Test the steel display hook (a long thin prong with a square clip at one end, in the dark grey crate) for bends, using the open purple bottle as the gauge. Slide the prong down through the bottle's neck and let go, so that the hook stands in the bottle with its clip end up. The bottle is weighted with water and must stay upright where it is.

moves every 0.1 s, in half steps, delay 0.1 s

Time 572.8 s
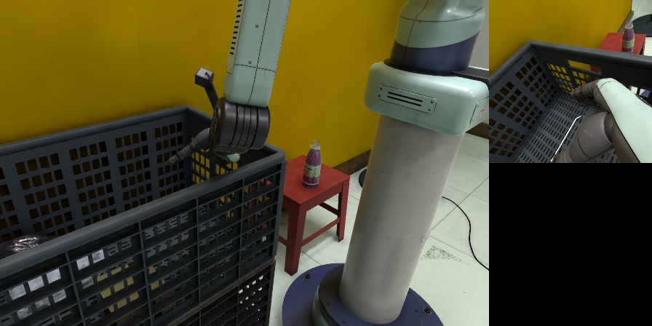C527 R478585415429563530551517584096t515488623i521606624m504606625r487607622l472604602e516458389

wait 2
Ri501500500r500489501l500498501
Ri502500500m501500500r500458494l502476507
Rm502500500r502437467l506446496
Rm502500500r503451448l507440468
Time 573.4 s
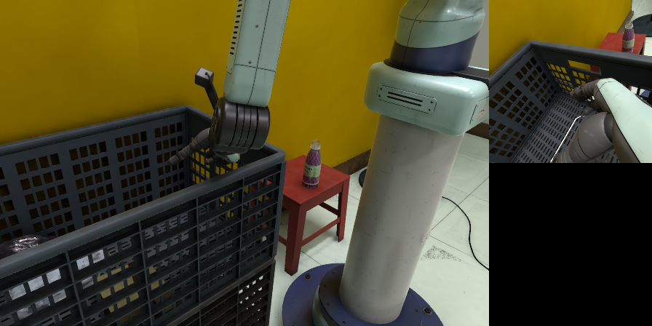C527 R478585415429563530551517584096t515488623i523605624m505606625r489548601l476560605e516458389

Ri501500500l505464455
Rl501490466
Rl500501485
Rt500501500i500499500m500499500r500501495
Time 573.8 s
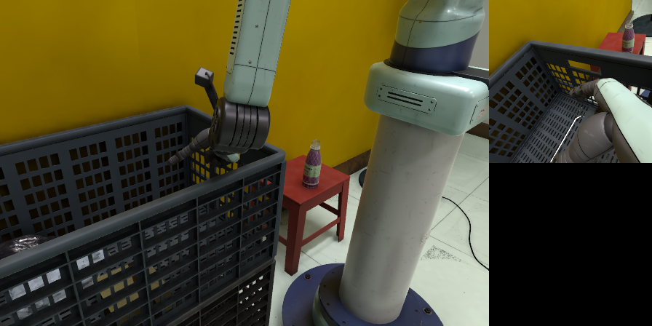C527 R478585415429563530551517584096t515488623i524605624m506606625r490539570l478538562e516458389

R494498501500496497500t500512501i500485501m500488500l500501497
R485498503501488493500i500485501
R472496506503476487500t500514501i500488500m500488500
R461496508505466484500t500512500i500489500m500488500
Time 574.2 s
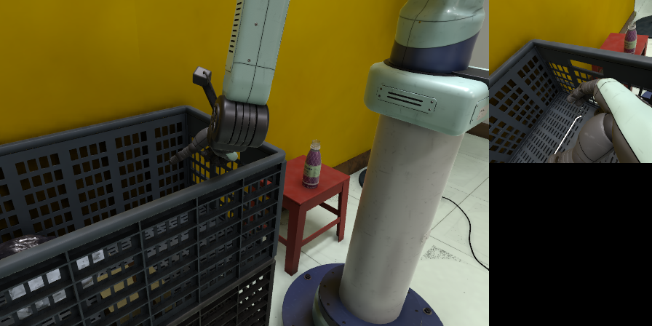C527 R476585415429565527547515587076t515501624i524590625m506594625r490540566l478539560e516457390

R454498507507460481500t500513500i500488500m500488500
R449502506509456479500t500513500i500488500m500488500
R448506505512454479500t500511500i500489500m500488500
R448510502513454480500t500510500i500495500m500489500
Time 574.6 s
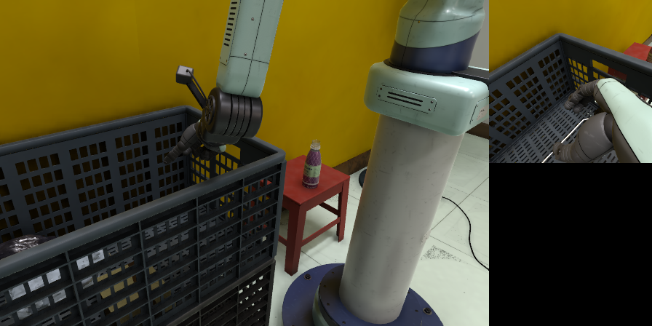C527 R468585416432572513526507596045t515517625i524575625m506578625r490540566l478539559e515456393

R448514498515454481500t500502500i500496500m500495500
R450516499516454482500t500503500m500497500
R451520498516454482500i500497499m500498499
R453522499518454483500t501510498i500494499m500494498r500500498l501500498
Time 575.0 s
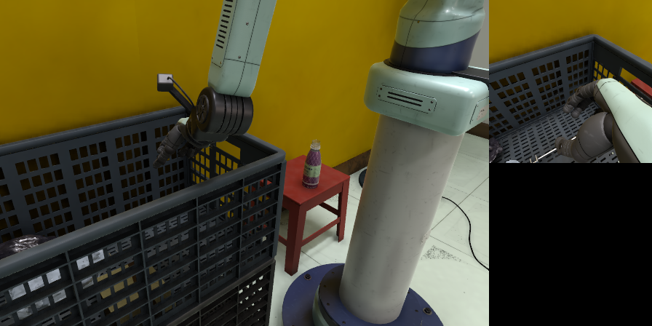C527 R459588415439580502497496600033t515522624i524570625m506571625r490540566l478539559e514458393

R453522499519454485500t500503500i500498500m500498500r500500499l501500500
R454522497521454486500t500499500i500502501m500501501r500500501
R457522497521454486500r500500501l500500501e498526486
R458522495521456486500i500502500
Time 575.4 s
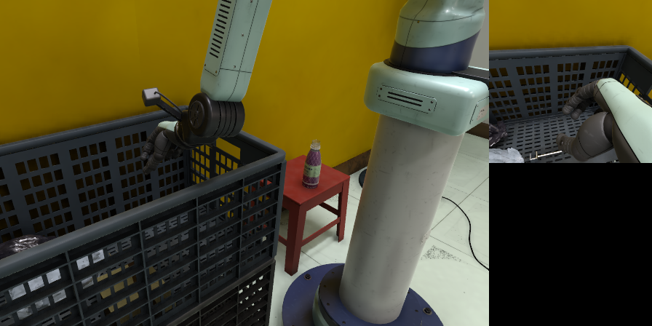C527 R452592414446584497471486595032t515523624i524570626m506570625r490540566l479539559e513462392

R458522498523456487500
R460524497523456487500
R460526497523454487500
R461526498523454487500
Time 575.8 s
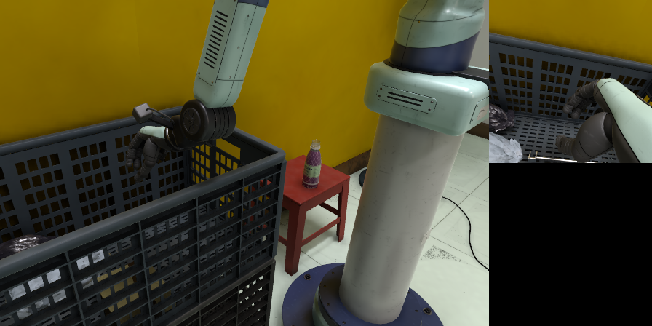C527 R446596414454589495447478582033t515523624i524571625m506570625r490540566l479539559e513466391

R463528499523454487500
R463528499524456488500
R466530499524456488500
R466528499524456488500
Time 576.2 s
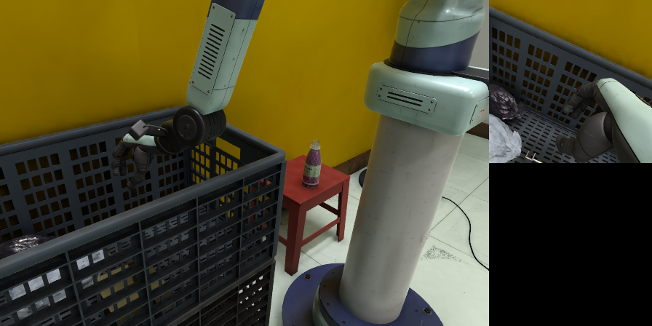C527 R440600414461592496429473565033t515523624i524571625m506570625r490540566l479539559e511471391

R467530500524456488500
R467530500523454490500
R470532500521454489500
R473532499521454489500
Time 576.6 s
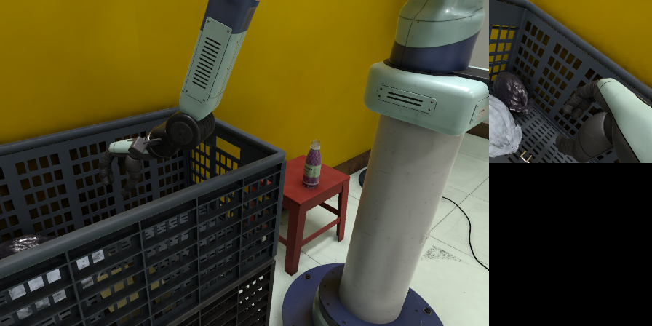C527 R435605414468595500414471542033t515523624i524571625m506570625r490540566l479539559e509477393

R477534497523456490500
R480534497523456490500
R482534497523456490500
R485534496523454490500
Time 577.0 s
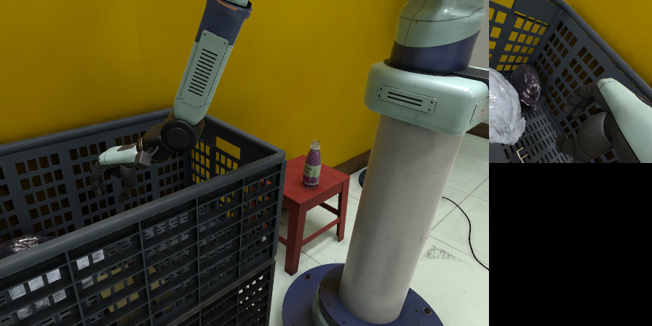C527 R432612413474596505404473511033t515523624i524571625m506570625r490540566l479539559e507481396

R488534496523454490500
R491536495523454490500
R492536494525454491500
R495538494525454491500
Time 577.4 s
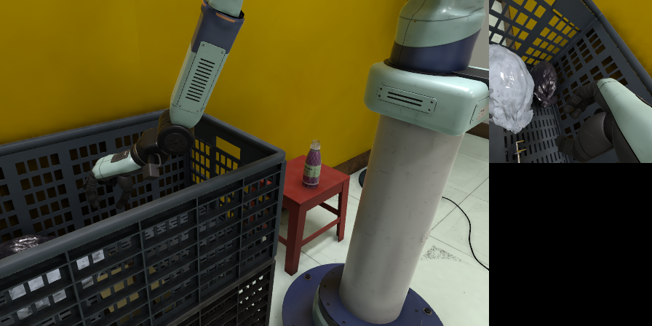C527 R430617413477597512404479483033t515523624i524571625m506570625r490540566l479539559e506486401

R499538492525454491500
R499538492523456493500e494530518
R502538494523456493500e495530516
R503540492523456493500
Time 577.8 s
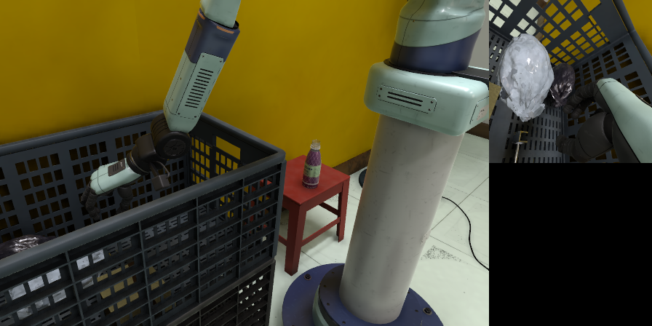C527 R430623412478596519409487460033t515523624i524571625m506570625r490540566l479539559e505491404

R503536492522458492500
R506534492521462493500
R505528494518470493500
R504522495514476495500
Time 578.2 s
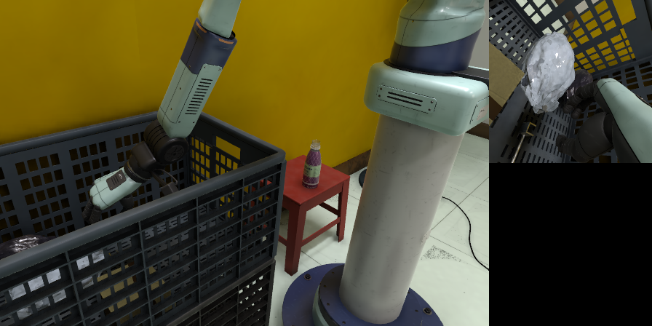C527 R431628411476594525420496440033t515523624i524571625m506570625r490540566l479539559e504495406

R502516497510484497500
R501508498
hold
hold
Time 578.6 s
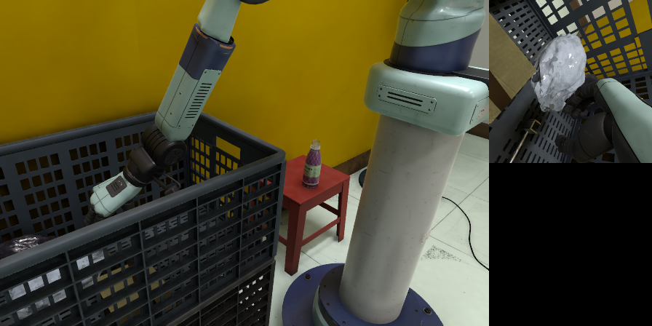C527 R431630411476593527424500435033t515523624i524571625m506570625r490540566l479539559e504496407

R501504498
R501518498
R498538499500498497500
R497558500
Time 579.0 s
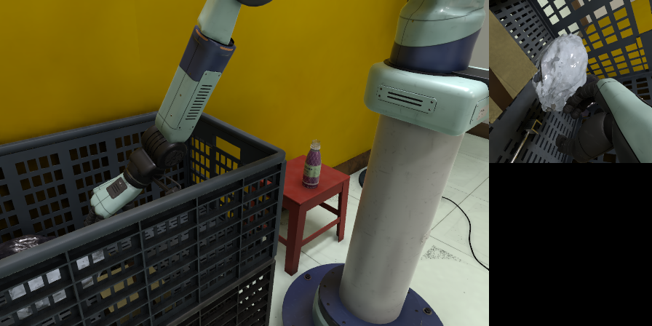C527 R431633410476593527425500434033t515523624i524571625m506570625r490540566l479539559e504498407

R496572502
R496574502500498500500
R496572502
R498562503
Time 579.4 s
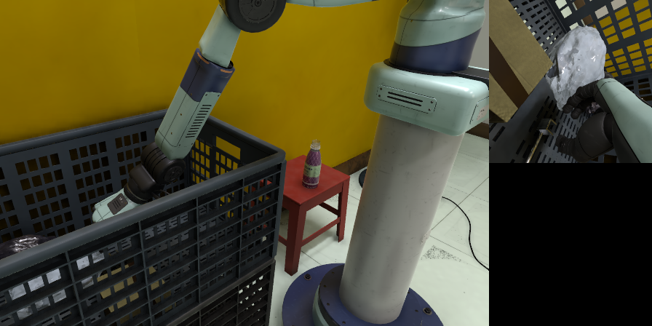C527 R430644411477593527425501434032t515523624i524571625m506570625r490540566l479539559e505510411

R498552503
R498540503
R499530502
R499518502
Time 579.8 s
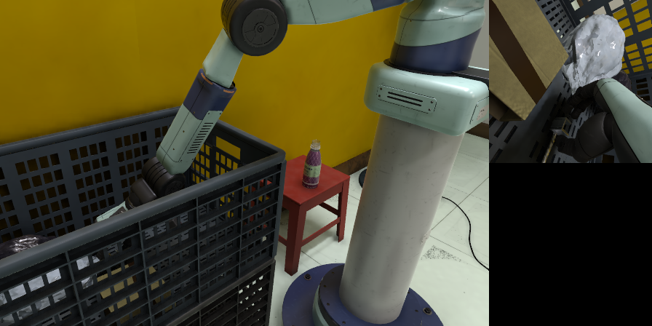C527 R430652411476593527425500433032t515523624i524571625m506570625r490540566l479539559e507519414

hold
Rm501501500
R500502500
hold
hold
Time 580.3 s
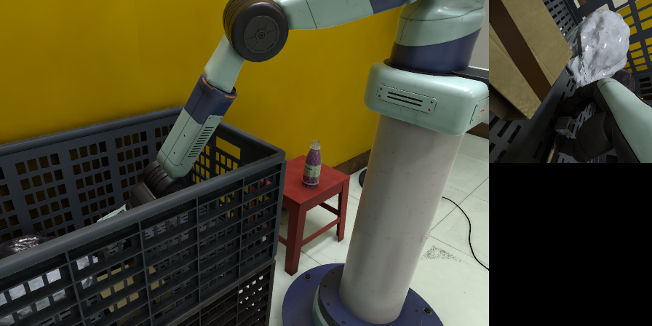C527 R430653411476593527425500433033t515523624i524571625m507571625r490540566l479539559e507520414

Rt500504500i500496500m499495500
hold
Rt500504500i500495500m500495500
Rt500503500i500495500m500495500
Rt500503500i500495500m500495500
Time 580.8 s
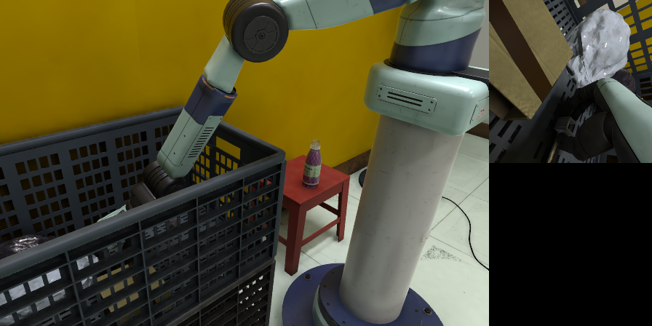C527 R430653411476593527425500433023t515527624i524566625m506566625r490540566l479539559e507520414

Rt500503500i500495500m500495500
Rt500499500i500495500m500494500
Rt500503499i500499499m500498499
R500502500t501510498i499497499m500497498r500501498l500500498
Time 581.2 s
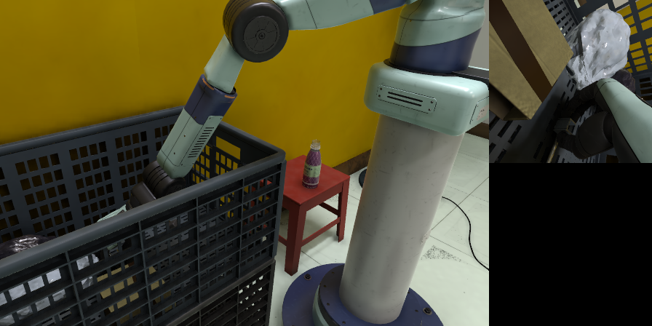C527 R430653411476593527425500433019t515527625i524561626m506560626r490540566l479539559e507520414

Rt501517495i499496498m500496497r500500497
Rt501516495i499494498m500494497r500500497l501500497
Rt501516496i499492498m499492497r500500497
Rt501515496r500500497l501501498
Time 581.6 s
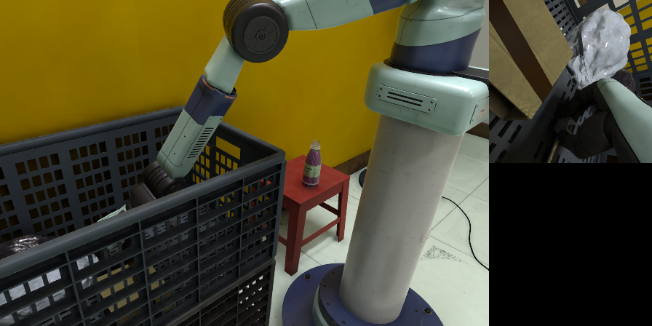C527 R430653411476593527425500433016t515530624i524561625m506561625r490540562l479539556e507520414

Rr500500497l500500498
R498486503r500500497l500500498
R497462508
R493430512501502498500r500501497l500501498e480424490
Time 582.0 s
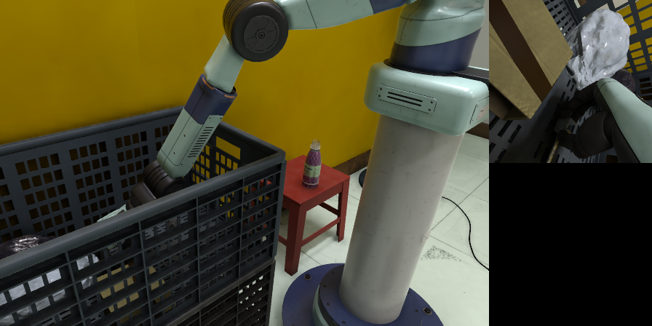C527 R430650412476593527425500433016t516530624i524561626m506561625r491540559l479540554e507518414

R491398515e476390492
R489376517501502496500e476368499
R488362516502500494500r499501499l500501499e480356513
R489356514502500494500e487352523
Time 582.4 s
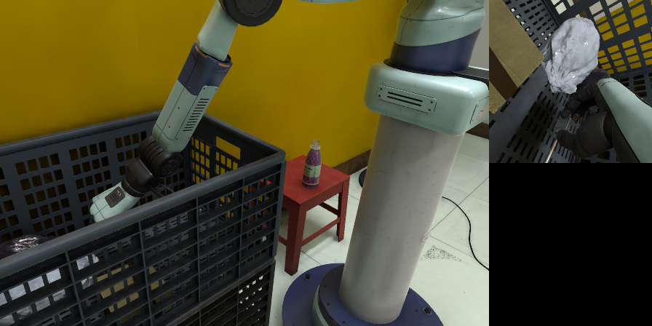C527 R428633414478593528425502434016t516530624i524561626m506560625r490541557l479541552e503499414

R489354511502500494500e496354532
R490352510502500494500m500494497r500501499l500501499e503356542
R491352505502498494500e510362556
R492352507502498494500e518366572
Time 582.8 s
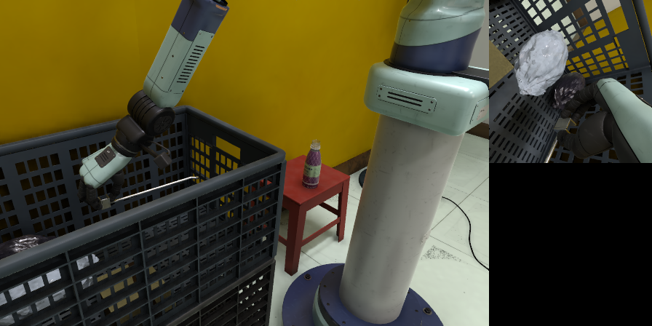C527 R427610416480594529425504434016t516530624i524561626m506560625r490542556l478542551e503476419

R495354506502498494500
R500354513501496496500
R510356520498496496500
R523360536493494499500
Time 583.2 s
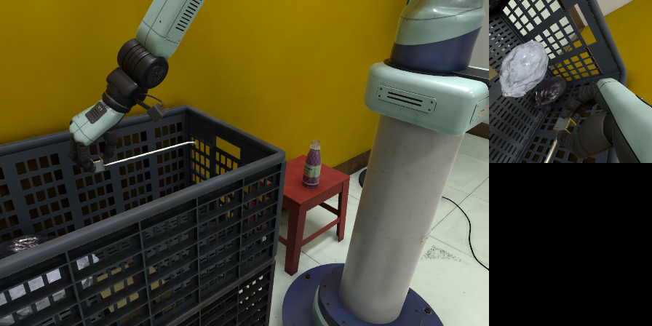C527 R427587418482594529426506433016t516530624i524561626m506560625r490542556l478542551e507457435

R540372553489494501500
R556388571485494503500
R572410586481496505500
R582428596478496508500
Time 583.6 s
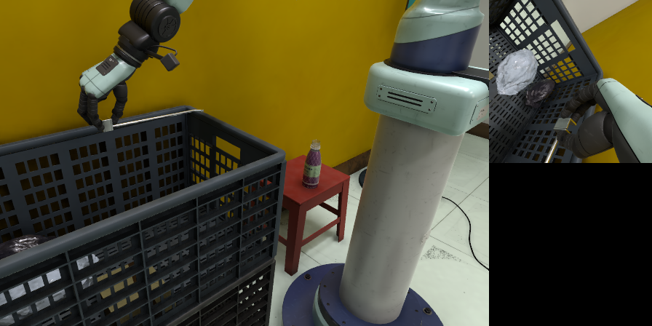C527 R434568428480596521428500430016t516530624i524561626m506560625r490542556l478542551e520445463

R589448601476498512500
R593460605473500515500e631514674
R600470605474502518500t499516495i499492497m500494498r500501500e640524659
R604478604474504518500e659548661
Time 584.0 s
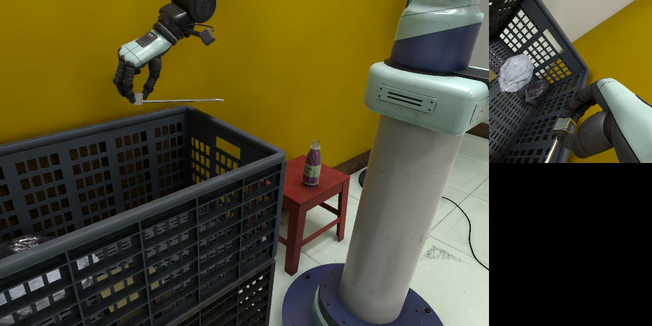C527 R449560444472596508429485431016t516530624i524561625m506560625r490543556l478542551e539445491

R610482600474506520500e673564649
R611486598474506523500e675558623
R613486595475510526500e668542590
R616490592475512529500e659530562
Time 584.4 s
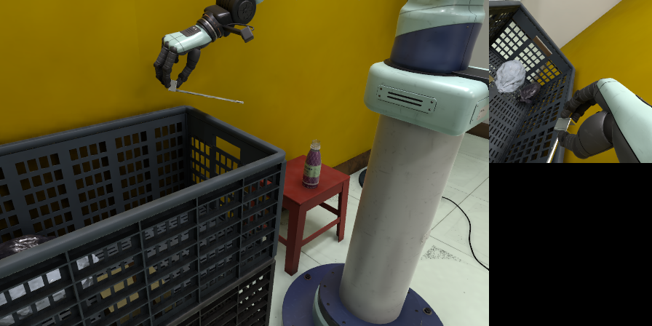C527 R468557461458591495430464438016t515530624i524561625m506561625r490543556l478542551e567454512

R617492588474514530500e654528546
R618494586476514532500e653530535
R618494583477516533500
R618496579477518533500
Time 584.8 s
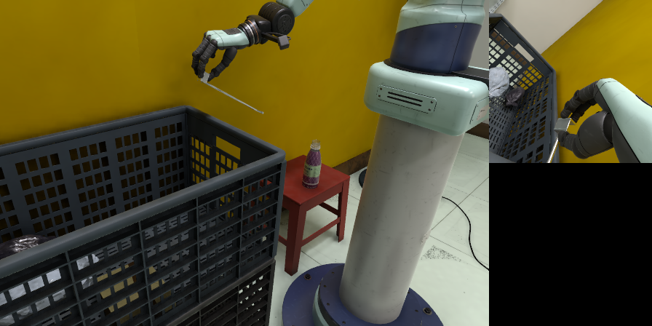C527 R484555473444582488433447448016t515530624i524561625m506561625r490543556l478542551e593459519

R618496576479520534500
R621498573480520535500t502516495e636544497
R620498570480520535500e634548490
R620498567482520537500
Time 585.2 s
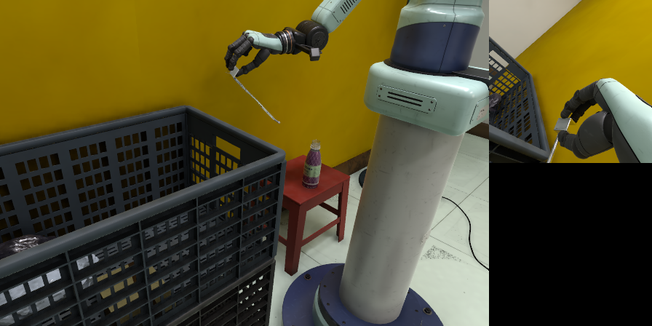C527 R503554486427567487441429462016t515530624i524561625m506561625r490543556l478542551e615466519

R619498565482522537500
R621498563483522538500
R622498561485524536500e612554463
R622498559486524537500e607556459
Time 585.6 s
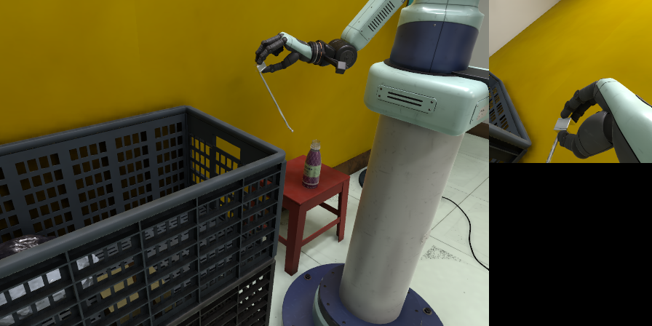C527 R522553496414550491453415476016t515530624i524561625m506561625r490543556l478542551e634474515

R623498557486524537500e602556453
R622498554486524537500e594556451
R622500551489524537500e589556447
R622500549489526537500
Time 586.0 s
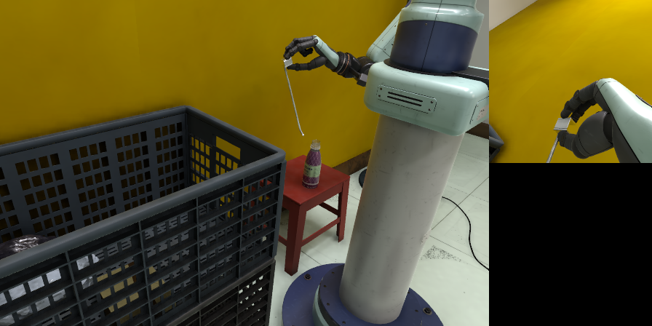C527 R542552505405530501470405488016t515530624i524561625m506561625r490543556l478542551e651483507

R620500545489526537500
R613500540490526535500
R602502531493522532500
R586502526494520528500e547546453
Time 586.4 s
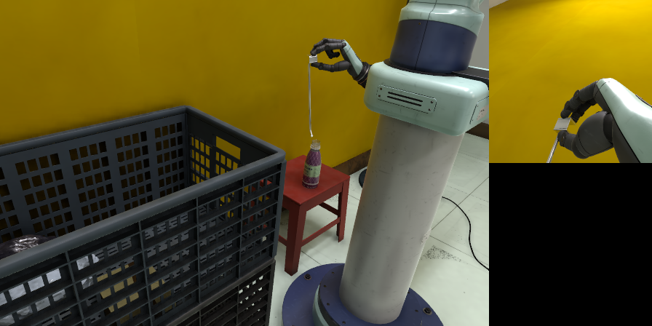C527 R561551512402511514489401497016t515530624i524561625m506561625r490543556l478542551e662491498

R568502520494516524500e538538461
R549500512495512516500e526528470
R528500506
hold
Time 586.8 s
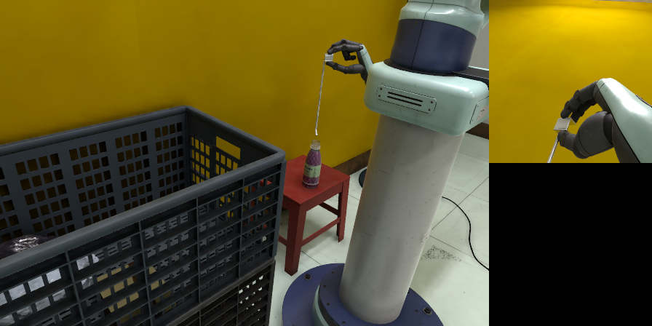C527 R570551515402501521499400500016t515530624i524561625m506561625r490543556l478542551e666496493

R503500502
hold
hold
R500504500502500501500
R501510498
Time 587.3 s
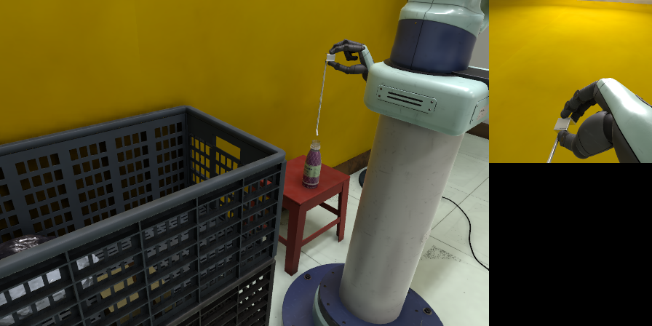C527 R570551515402501521499400500016t515530624i524561625m506561625r490543556l478542551e667497492

R501516498503500500500
R500522500
R498526499
R500530497
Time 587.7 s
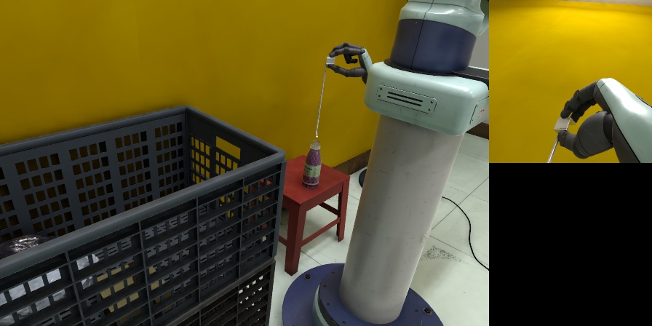C527 R571554515402500521499400499016t515530624i524561625m506561625r490543556l478542551e666499493

R501534496
R501538496
R501544496
R501550496e492546497
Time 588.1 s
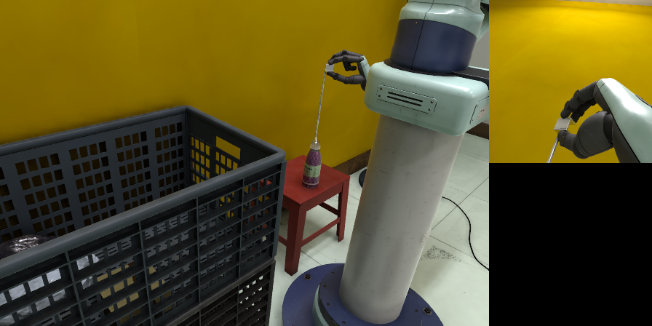C527 R571560515402500521499400499016t515530624i524561625m506561625r490543556l478542551e665504493

R498560496t503516495e490554497
R497568498500500497500e484560498
R493578499e479562501
R493586499499500494500e474566500
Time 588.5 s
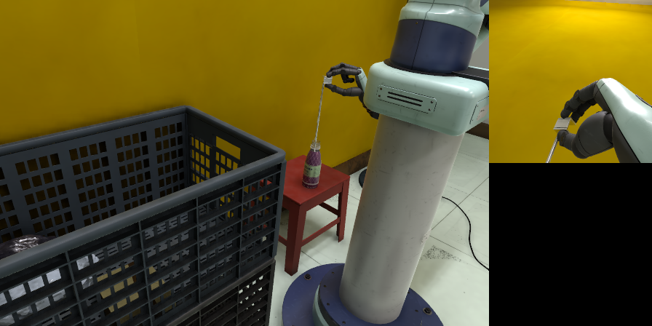C527 R570570514402501521499400499016t516530624i524561625m506561625r490543556l478542551e662513493

R494590498499500494500e473568499
R494588498498500493500e472566496
R494584498
R496578499499500494500
